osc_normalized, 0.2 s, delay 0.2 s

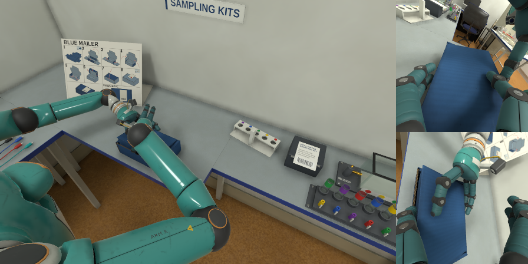R 518 8 133, 53 57 -62, 76 0 65, 126, tips 0 -90 137, 12 87 138, -12 87 139. L 538 11 80, -14 -92 -36, -93 -1 37, 98, tips 0 56 146, 12 -57 147, -12 -62 146. Base. Camera 116 -471 724, 60 35 -72, 49 -87 -1

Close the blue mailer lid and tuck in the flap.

[0.000, 0.000, 0.000, 0.000, 0.000, 0.000, -1.00, 0.000, 0.000, 0.000, 0.000, 0.000, 0.000, 0.000, 0.000, 0.000, 0.000, 0.000, 0.000, 0.000, 0.000, 0.000, -0.49, 0.000, 0.000, 0.000, 0.000, 0.000, 0.000, 0.000, 0.000, 0.000, 0.000, 0.000, 0.000]
